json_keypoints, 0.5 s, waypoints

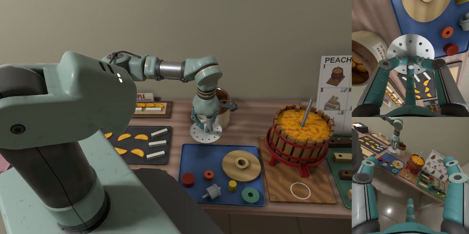R 341 -318 1214, 47 82 -33, 84 -52 -11, 142, tips 0 -82 147, 71 41 147, -71 41 147. L 482 271 914, 0 0 -100, -47 -88 0, 9, tips 0 13 146, 10 -6 146, -11 -6 146. Base. Camera 38 -217 1606, 39 60 -70, 79 -60 -7
{"right": {"points": [284.6, -416.5, 1253.7, 272.3, -275.6, 1223.0, 409.2, -360.6, 1205.8], "thumb": [0.0, -81.8, 146.7], "index": [70.7, 40.8, 146.7], "middle": [-70.7, 40.8, 146.7]}, "left": {"points": [481.8, 270.9, 1034.1, 474.9, 258.2, 914.1, 488.5, 283.4, 914.1], "thumb": [0.0, 13.4, 145.6], "index": [9.5, -5.7, 145.7], "middle": [-10.7, -6.4, 145.8]}, "base": [0.0, 0.0, 0.000]}

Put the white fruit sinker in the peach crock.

{"right": {"points": [284.5, -416.6, 1253.4, 272.3, -275.7, 1222.7, 409.2, -360.7, 1205.7]}, "left": {"points": [563.3, 339.4, 1086.2, 558.4, 330.3, 966.2, 567.6, 348.0, 966.1], "thumb": [0.0, 3.7, 140.5], "index": [-2.3, 1.6, 137.9], "middle": [1.2, 0.6, 138.9]}, "base": [-0.3, -0.1, 0.000]}
